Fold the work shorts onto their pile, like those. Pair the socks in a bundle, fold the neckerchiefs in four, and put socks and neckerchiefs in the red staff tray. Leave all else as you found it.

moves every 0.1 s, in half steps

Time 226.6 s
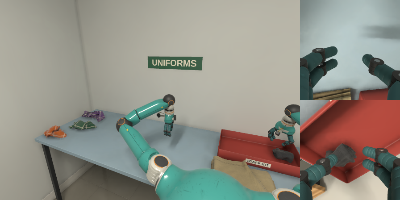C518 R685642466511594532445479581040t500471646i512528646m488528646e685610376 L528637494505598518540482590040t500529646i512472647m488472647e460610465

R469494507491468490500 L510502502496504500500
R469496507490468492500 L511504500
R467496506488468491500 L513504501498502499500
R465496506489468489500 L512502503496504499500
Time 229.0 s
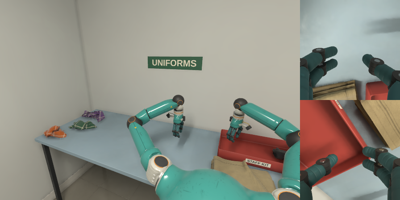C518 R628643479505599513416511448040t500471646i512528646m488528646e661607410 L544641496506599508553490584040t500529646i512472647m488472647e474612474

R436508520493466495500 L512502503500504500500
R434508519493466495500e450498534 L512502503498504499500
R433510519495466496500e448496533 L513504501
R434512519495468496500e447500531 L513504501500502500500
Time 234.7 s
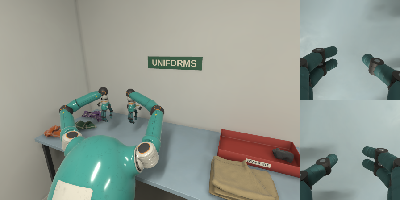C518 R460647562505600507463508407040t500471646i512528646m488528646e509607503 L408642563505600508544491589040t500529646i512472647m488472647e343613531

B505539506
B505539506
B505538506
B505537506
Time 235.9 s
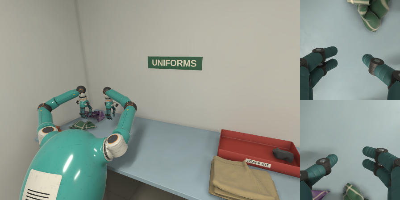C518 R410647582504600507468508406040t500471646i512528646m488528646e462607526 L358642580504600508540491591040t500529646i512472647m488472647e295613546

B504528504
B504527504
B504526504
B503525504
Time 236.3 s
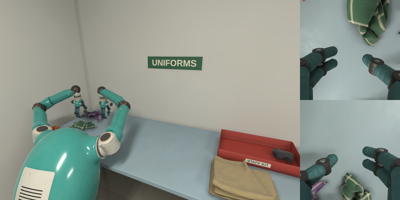C518 R399647586504600507469508405040t500471646i512528646m488528646e450607532 L347642584504600508539491592040t500529646i512472647m488472647e283613549

B503523503
B503521503
B503520503
B502518503
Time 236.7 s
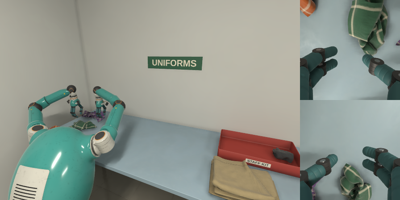C518 R388648590504600507470508405040t500471646i512528646m488528646e440607536 L336642588504600508538491592040t500529646i512472647m488472647e273613552

B502517503
B502515502
B502513502
B502512502
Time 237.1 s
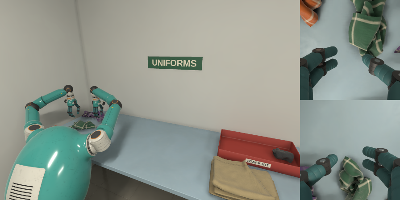C518 R381647592504600507471508405040t500471646i512528646m488528646e433607539 L329642590504600508537491593040t500529646i512472647m488472647e266613554

B502510502
B501509501
B501507501
B501505501
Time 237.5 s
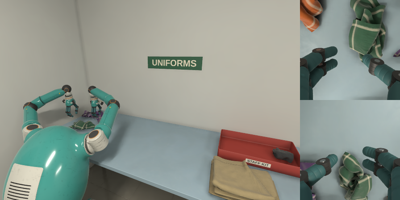C518 R377647594504600507471508405040t500471646i512528646m488528646e429607541 L325642591504600508537491593040t500529646i512472647m488472647e261613555

L500500500 B500503501
hold
hold
hold
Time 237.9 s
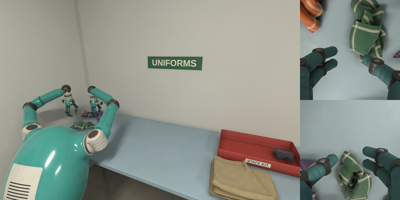C518 R376647594504600507471508405040t500471646i512528646m488528646e428607541 L324642591504600508536491593040t500529646i512472647m488472647e260613555

hold
hold
R497500501t500499500i500501501m500501501
R491508507500498500500t500495500i500505501m500505501 L497498501
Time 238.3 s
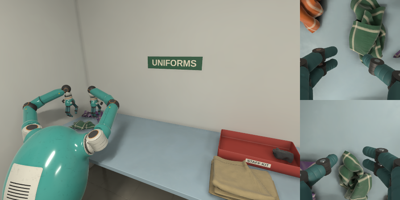C518 R376647594504600507471508405040t500471646i512528646m488528646e428607541 L324642591504600508536491593040t500529646i512472647m488472647e260613555

R483516515497496501500 L495496502
R473528524496494500500 L492492503
R464536531495492502500 L490490503e498490495
R462544530495492502500 L488488502e495486491
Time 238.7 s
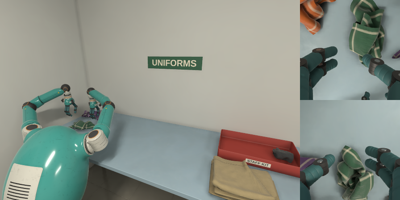C518 R369654600502600504476504403049t500466646i512533647m488533647e419611543 L322641592504600508536491593040t500529646i512472647m488472647e260612554

R465548529497492503500 L486488503e495486491
R471550525497490503500 L484488502500502500500e491490490
R477556521495490502500 L482486502
R481560516497492501500 L480486501
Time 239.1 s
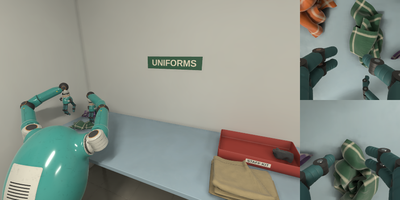C518 R364664604501600501482501402049t500466646i512533647m488533647e406618543 L319638592504600508537491592040t500529646i512472647m488472647e258610552

R485560511497492501500 L480486501
R491556507500494500500 L481488499
R493548506500496500500 L482490497
R497538503 L486492499
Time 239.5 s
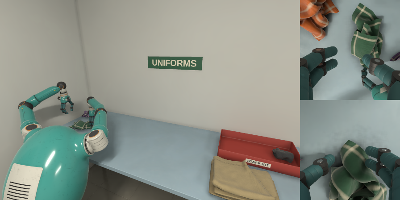C518 R361677606500600499487499401049t500466646i512533647m488533647e402624544 L315635592504600508537491592040t500529646i512472647m488472647e256609550

R497526501502498501500 L490494498
R500512500
R502504501500500500500
hold
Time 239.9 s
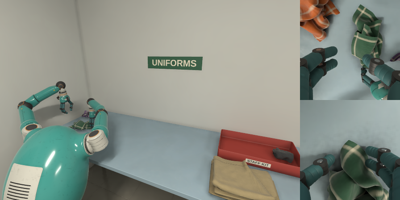C518 R361680606500600500487500401049t500466646i512533647m488533647e403627544 L314635592504600508537491592040t500529646i512472647m488472647e255609550

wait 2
R500500500
R500504500
R500506500
R500506500
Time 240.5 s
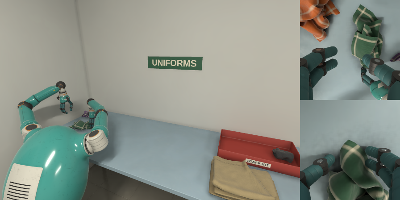C518 R361680606500600500487500401049t500466646i512533647m488533647e403627544 L314635592504600508537491592040t500529646i512472647m488472647e255609550

R500506500
R500506500
R502506501
hold
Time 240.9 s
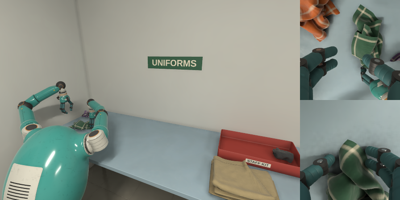C518 R361681606500600500487500401049t500466646i512533647m488533647e403627544 L314635591504600508537491592040t500529646i512472647m488472647e255609550

R500504500
L499500502
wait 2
Rt500504500i500496500m500496500
Rt500505500i500495500m500495500
Rt500505500i500494500m500495500
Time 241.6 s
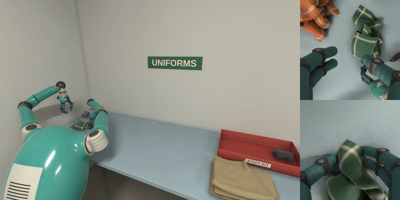C518 R361681606500600500487500401043t500470646i512530647m488530647e403628544 L314635592504600508537491592040t500529646i512472647m488472647e255609550

Rt500505500i500494500m500494500
Rt500505500i500494500m500494500
R501506503t500505500i500494500
Rt500505500i500494500m500494500
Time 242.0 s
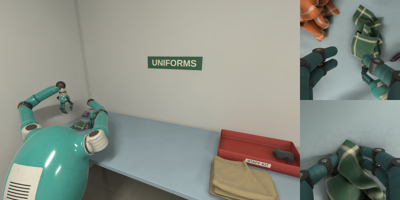C518 R361681606500600500487500401033t500475646i512524647m488525647e403628544 L314635592504600508537491592040t500529646i512472647m488472647e255609550

R500506500t500505500i500494500m500495500
Rt500505500i500494500m500495500
Rt500505500i500494500m500495500
Rt500505500i500495500m500495500
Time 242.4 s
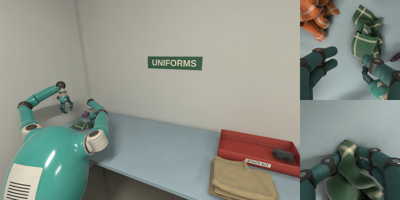C518 R361681606500600500487500401023t500479646i512518647m488521647e403628544 L314635592504600508537491592040t500529646i512472647m488472647e255609550

Rt500505500i500495500m500495500
Rt500505500i500495500m500495500
Rt500505500i500495500m500495500
Rt500505500i500495500m500495500
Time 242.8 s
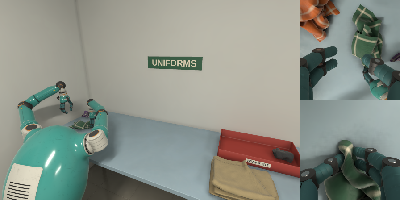C518 R361681606500600500487500401013t500484646i512513647m488515647e403628544 L314635592504600508537491592040t500529646i512472647m488472647e255609550

Rt500506500i500494500m500495500
Rt500506500i500494500m500494500
Rt500506500i500494500m500494500
Rt500506500i500494500m500494500
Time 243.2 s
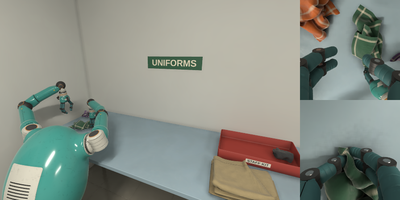C518 R361681606500600501487501401002t500489646i512506647m488510647e403627544 L314635592504600508537491592040t500529646i512472647m488472647e255609550

R501506498t500506499i500494499m500494499
Rt500507499i500494499m500493499
R500506500t500502499m500493499
Ri500497499m500493499
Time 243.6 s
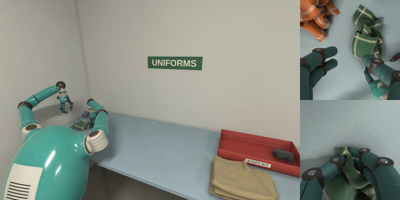C518 R361681606500600500487500401000t500490647i512505648m488507648e403627544 L314635592504600508537491592040t500529646i512472647m488472647e255609550

Rt500505498i500495498m500496498
R500506500t500511495i500492496m500493496
Rt500516493i500488494m500490495
Rt500517493i500487494m500489495
Rt500516493
hold
R500506500
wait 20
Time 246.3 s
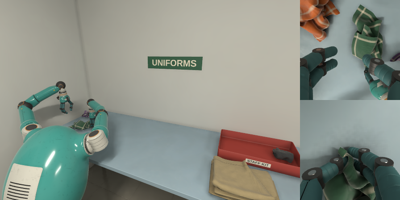C518 R361681606500600500487500401000t500492646i512504647m488506647e403627544 L314635592504600508537491592040t500529646i512472647m488472647e255609550

R505490498503500499500
R511468494505502498500
R517440490510506495500
R518422486511508494500
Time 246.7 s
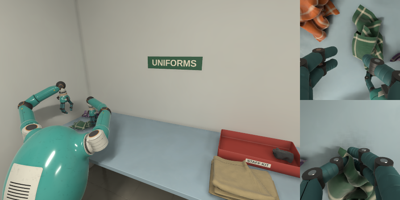C518 R363675605502600504485505401000t500492646i512504647m488506647e410624545 L314635592504600508537491592040t500529646i512472647m488472647e255609550

R524416484511506494500
R526416484513506494500
R528418483515506495500e543444489
R531418482515506495500
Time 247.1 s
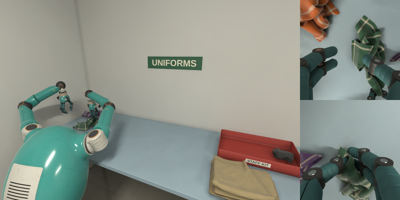C518 R370654601507598516481517403000t500492646i512504647m488506647e419613543 L314635592504600508537491592040t500529646i512472647m488472647e255609550

R533420481517508494500
R536422480518508492500
R538422480520506493500
R540424481520504493500
